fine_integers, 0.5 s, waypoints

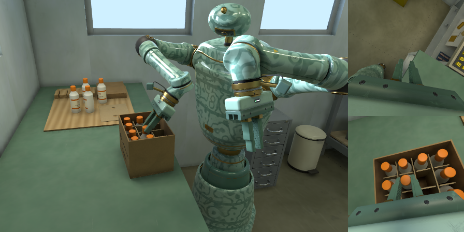R 517 54 155, 60 -15 -79, -24 -97 0, 25. L 456 487 294, -1 35 -94, 100 0 -1, 16. Base. Camera 919 825 617, -51 -75 -43, -84 55 4
51663,5401,15468,28747,-3419,9898,2452,45637,48715,29432,-20260,-20199,-3525,1605,0,0,0

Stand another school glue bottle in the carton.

51645,5339,14356,28768,-3406,9851,0,45700,48689,29409,-20257,-20192,-3527,1605,9,-2,-1
